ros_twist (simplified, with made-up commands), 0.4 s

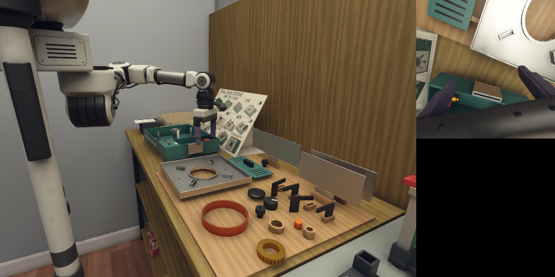R 641 27 957, 1 -1 -100, -91 -42 -1, 110. Base. Camera 139 -685 1217, 56 78 -29, 81 -58 1

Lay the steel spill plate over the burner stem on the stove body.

twist: {linear: {x: -0.106, y: -0.130, z: 0.003}, angular: {x: 0.00, y: 0.00, z: -1.28}}
gripper: {position: 0.110}
cmd_vel: {linear: {x: 0.000, y: 0.000}, angular: {z: 0.000}}
